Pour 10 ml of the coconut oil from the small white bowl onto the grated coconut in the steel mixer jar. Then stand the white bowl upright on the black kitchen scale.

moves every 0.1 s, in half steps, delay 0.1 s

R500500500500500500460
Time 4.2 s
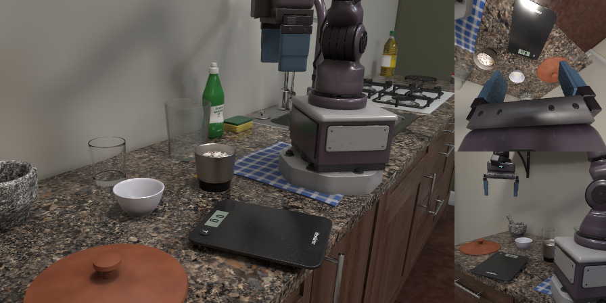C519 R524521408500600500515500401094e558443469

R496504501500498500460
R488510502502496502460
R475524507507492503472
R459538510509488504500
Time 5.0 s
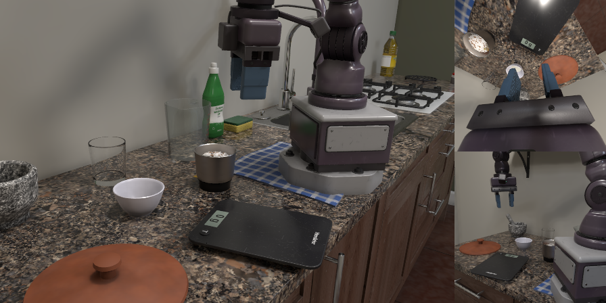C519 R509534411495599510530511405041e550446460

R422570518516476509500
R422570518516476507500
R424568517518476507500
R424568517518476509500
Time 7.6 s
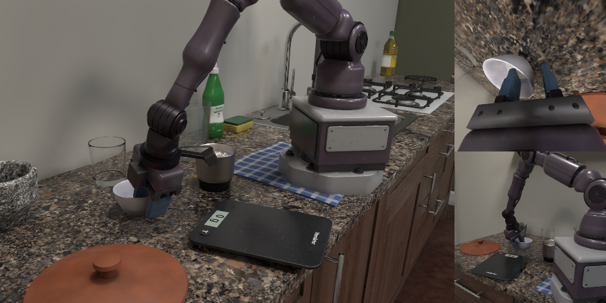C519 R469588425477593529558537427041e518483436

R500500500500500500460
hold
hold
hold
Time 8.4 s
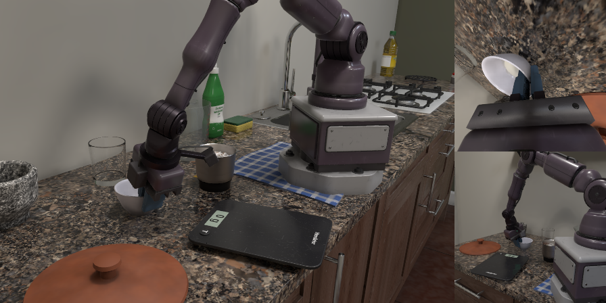C519 R469588426477593529558537427007e518483436

R500482500
R500464500
R504448501498502500500
R516436507493508497500
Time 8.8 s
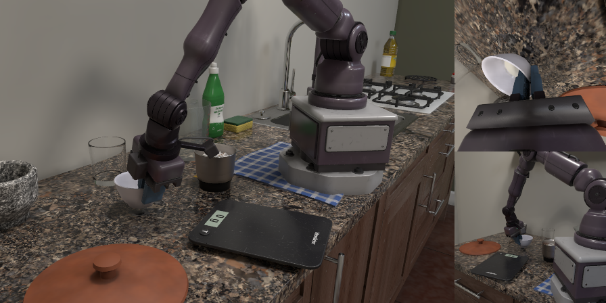C519 R469583426477593529558537427007e519480437

R530432516491514494500
R542444524486518493500
R548460527482522493500
R553470528482524493500
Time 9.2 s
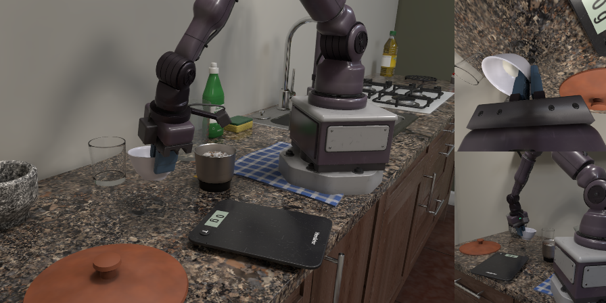C519 R476570429484596523551528419007e523468445

R553474528482524491500
R553474528482522491500
R550474527482522491500
R550474527482524491500
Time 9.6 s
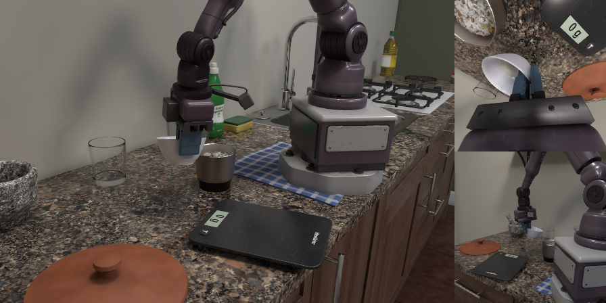C519 R487564435492599511537513408007e528458455

R550476527482524491500
R550476527484522491500
R544478524486520493500
R532484518489516494500
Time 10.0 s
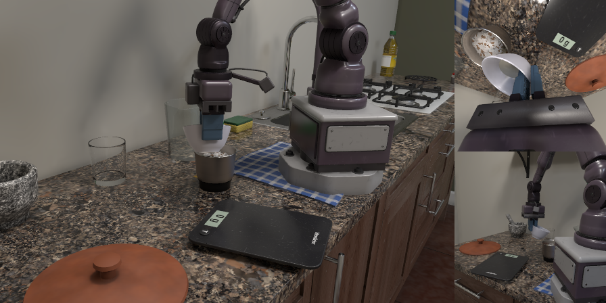C519 R498559441499600499521499402007e534450465

R520490510493508497500
R509494504496504499500
hold
hold
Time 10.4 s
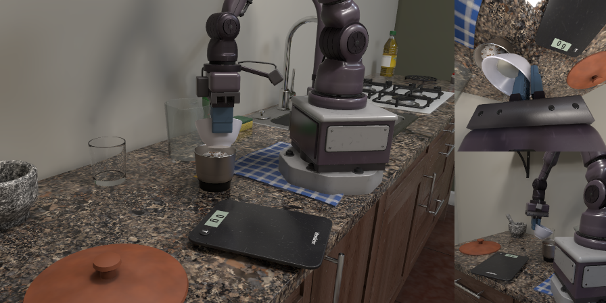C519 R502557443501600494515494401007e538448470

R500500500
hold
hold
hold
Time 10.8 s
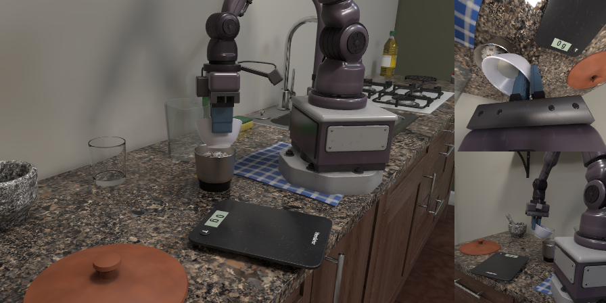C519 R501557443501600494515494401007e538448470

hold
hold
hold
hold
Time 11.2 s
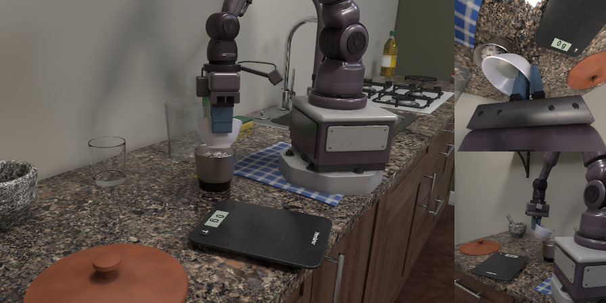C519 R501557443501600494515494401007e538448470

R500498502496500499500
R501498506487500496500
R502498512481498496500
R503498516476498495500
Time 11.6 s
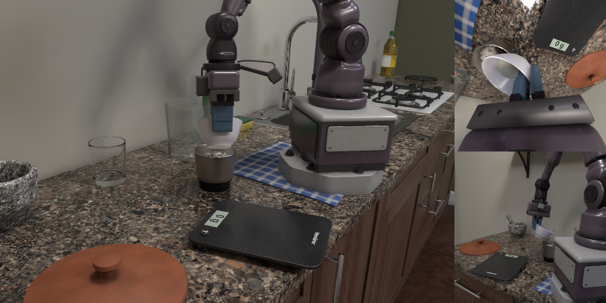C519 R502557444502599488515487402007e538447472

R504498518475498495500
R502498518475500495500
R501498516475500495500
R501496514475498495500
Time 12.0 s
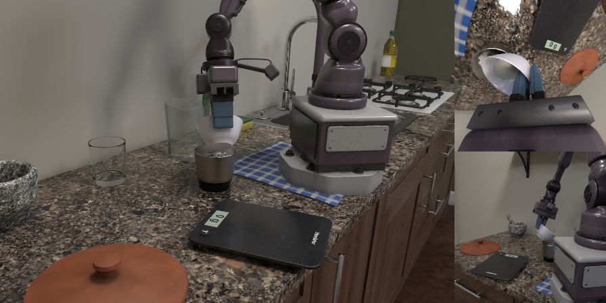C519 R502557448506595470514469406007e536447481

R500494510475498497500
R500494508477500498500
R499496506481500498500
R499496506483500497500
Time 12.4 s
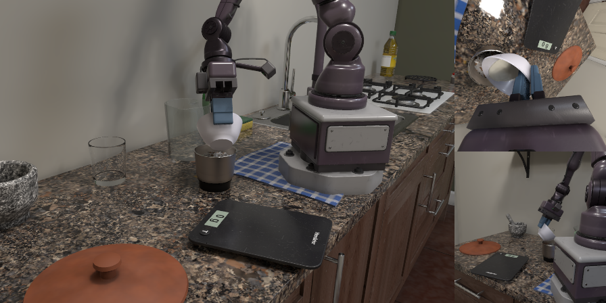C519 R502556450509588453514452413007e534449489

R499496506485500499500
R499496506487500498500
R499498506489500498500
R499498504491500498500
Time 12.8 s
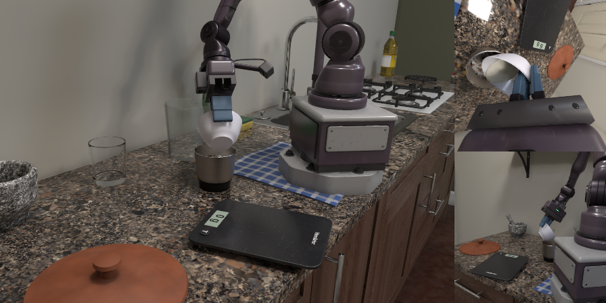C519 R502555451510582444513443419007e532450494

R500498502494500499500
R500500502
hold
hold
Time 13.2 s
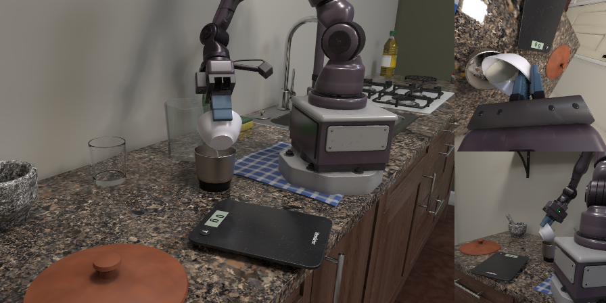C519 R502555452511580441513440421007e531451497

hold
hold
hold
hold
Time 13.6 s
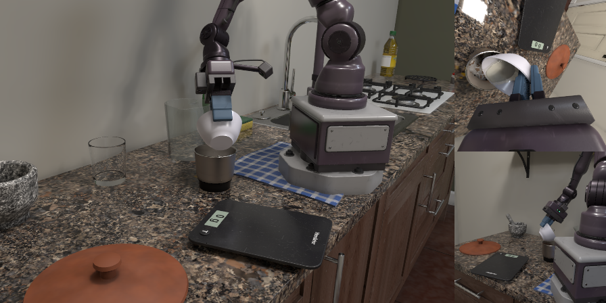C519 R502555452511580441513440421007e531451497

hold
hold
hold
hold
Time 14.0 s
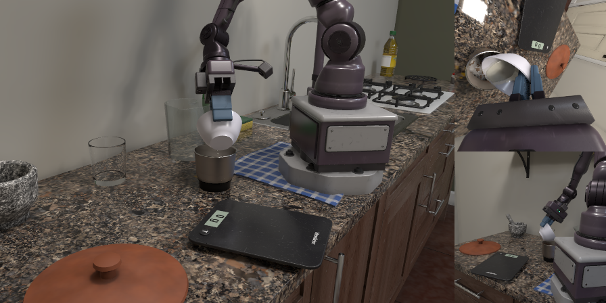C519 R502555452511580441513440421007e531451497

R499500496508500500500
R500502492519500502500
R502504487529500504500
R504506487536500505500
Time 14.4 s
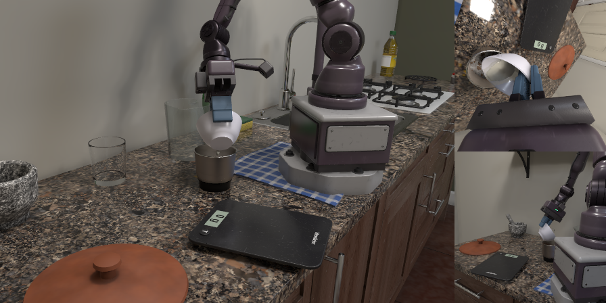C519 R502555451510585449513448416007e532450494

R504506487538500505500
R502506487538500507500
R500506490538500507500
R498508492538500505500
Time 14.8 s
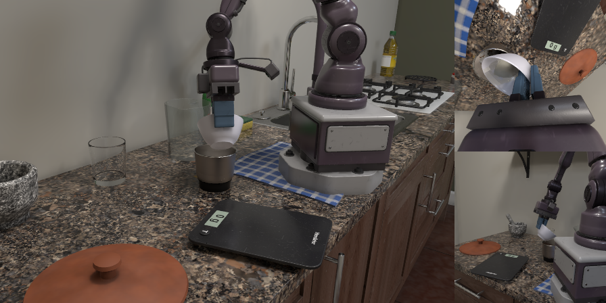C519 R503556448506596471515471406007e536447482

R499510494538500505500
R501512496538500507500
R502512498538502507500
R500512500538502505500
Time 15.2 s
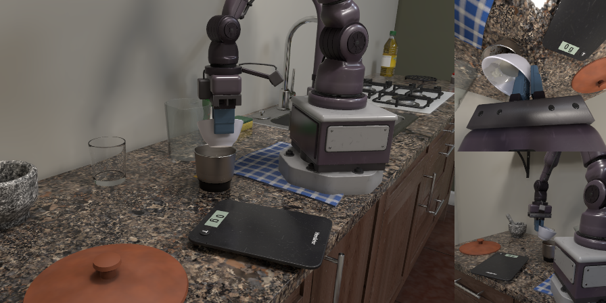C519 R502559447501600502516502401007e538448470

R500510500531500504500
R500508502523500504500
R500504502513500502500
hold
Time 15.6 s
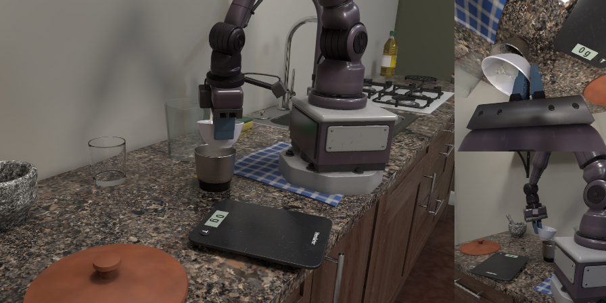C519 R502561447498597523515523404007e537451460

hold
hold
hold
hold
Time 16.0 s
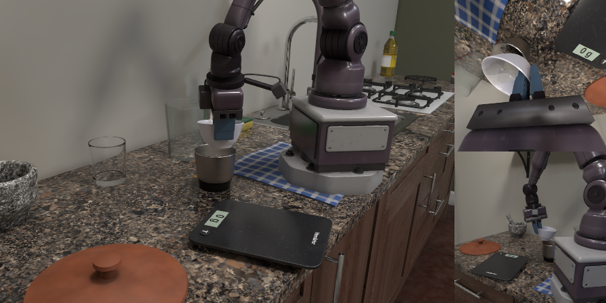C519 R502561447498597523515523404007e537451459

hold
hold
hold
hold
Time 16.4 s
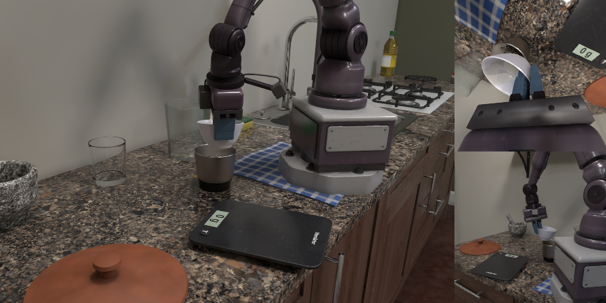C519 R502561447498597523516523404007e537451459

hold
hold
hold
hold
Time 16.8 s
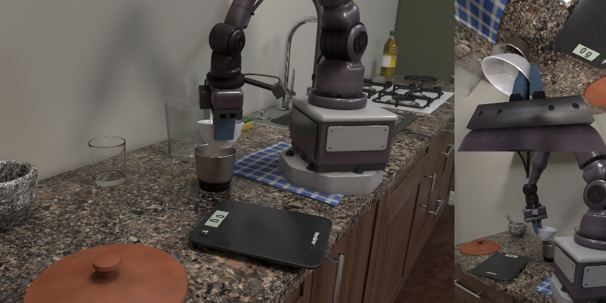C519 R502561447498597523516523404007e537451459

hold
hold
hold
hold
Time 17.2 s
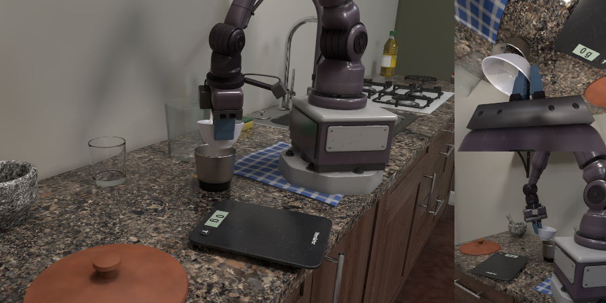C519 R502561447498597523516523404007e537451459

hold
hold
hold
hold
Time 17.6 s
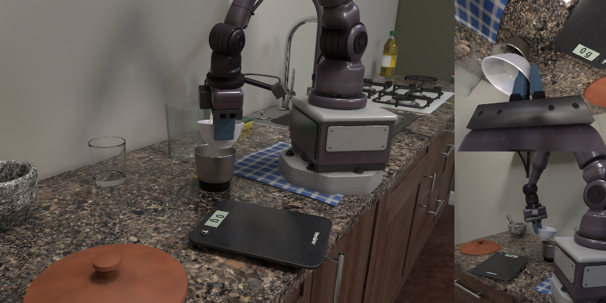C519 R502561447498597523516523404007e537451459

hold
hold
R502500498
R504502491502504500500
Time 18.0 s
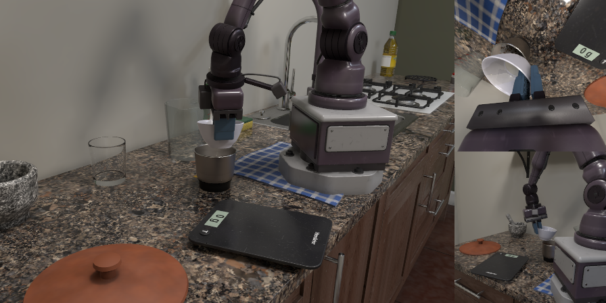C519 R502561447498597523516523404007e537451459

R509502482504510501500
R516504466508516500500
R525508450510522498500
R531512433510526498500
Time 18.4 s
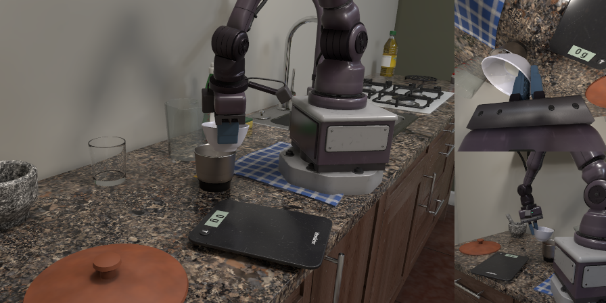C519 R505562442501596528507527404007e538452456

R535518420510526500500
R540524413508520500500
R539528411506514501500
R539528411504512499500
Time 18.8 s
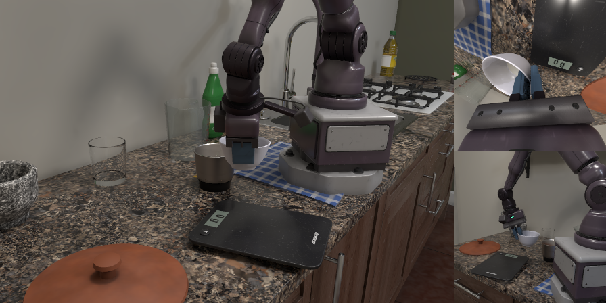C519 R513566425506594534491534406007e538458444

R538530413502510500500
R536530417502508500500
R532532424502508500500e498546458
R522538447502506500500e485544468
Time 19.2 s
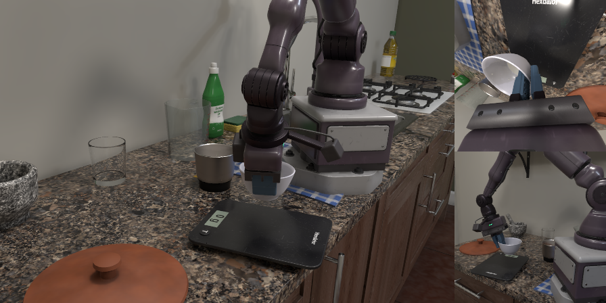C519 R521572406509593536485537408007e539468432

R513546471e485540476
R504544489
R502534498
R500522500
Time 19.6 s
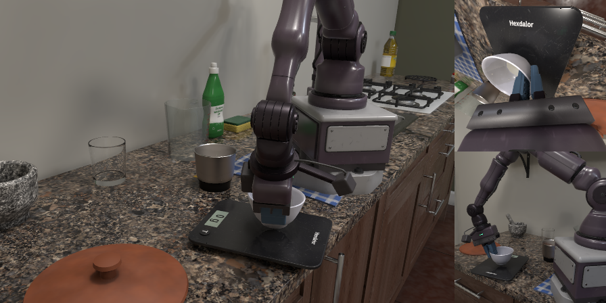C519 R524581401509593536483537409007e537476426

R500514500
hold
hold
R500502500500502500533
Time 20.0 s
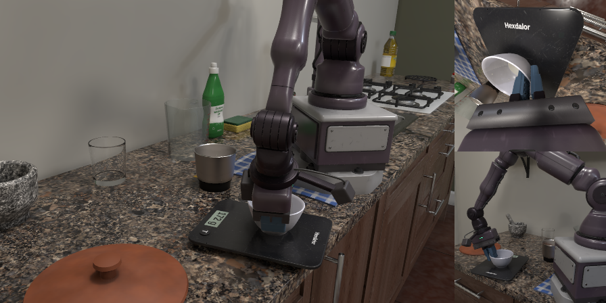C519 R524584401509593536483537409007e536479425

hold
hold
hold
R498498500
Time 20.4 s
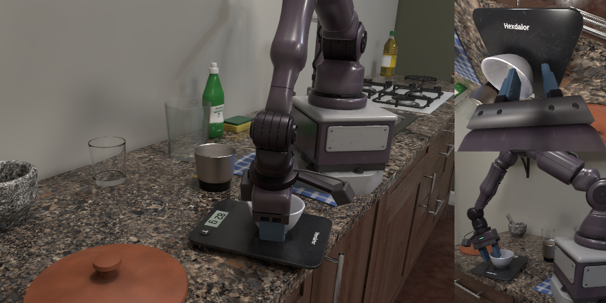C519 R524584401510593536482537409040e536479425

R498492498
R499484494
R497468486
R496452482
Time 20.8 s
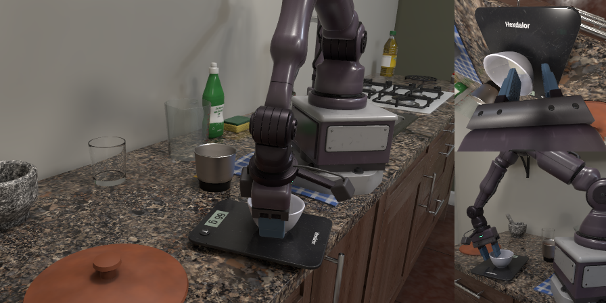C519 R523583400510593536482537409040e536478426

R494436481
R494430483
R498432488
R499442496
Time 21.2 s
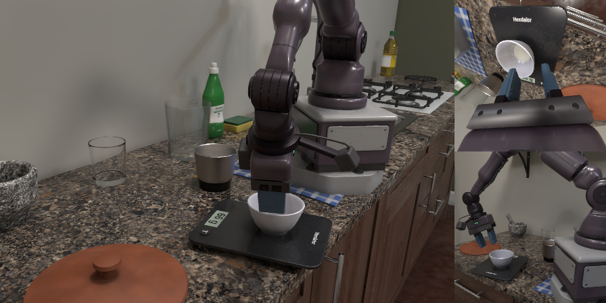C519 R522568396509593536482537409040e538472429

R500460500
R500476500
R500488500
R500496500
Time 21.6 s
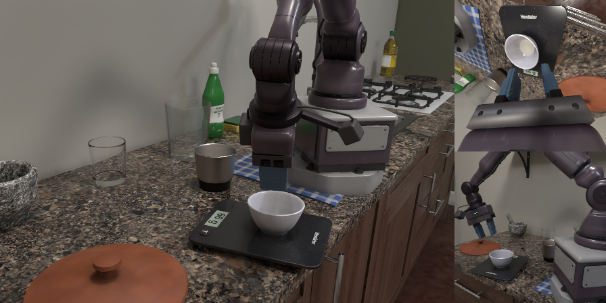C519 R522560396510593536482537409040e540468432

hold
hold
hold
hold
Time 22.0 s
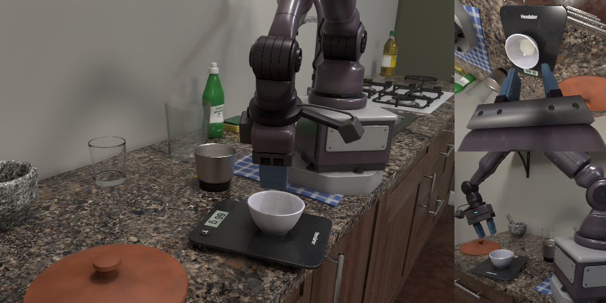C519 R522560396510593536482537409040e540467432

hold
hold
hold
hold
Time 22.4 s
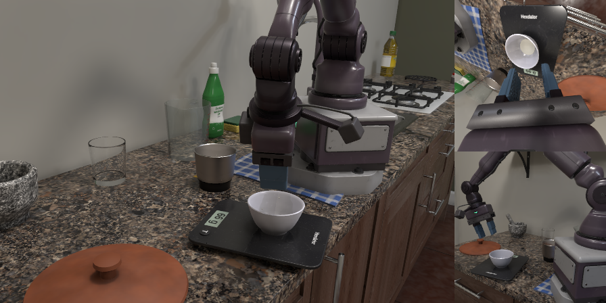C519 R522560396510593536482537409040e540467432

hold
hold
hold
hold
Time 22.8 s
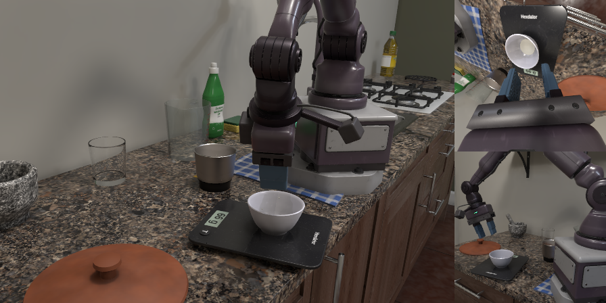C519 R522560396510593536482537409040e540467432

hold
hold
hold
hold
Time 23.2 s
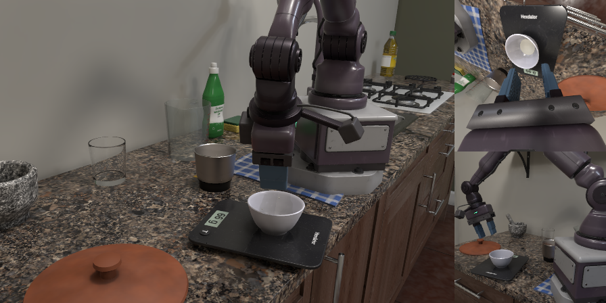C519 R522560396510593536482537409040e540467432

done
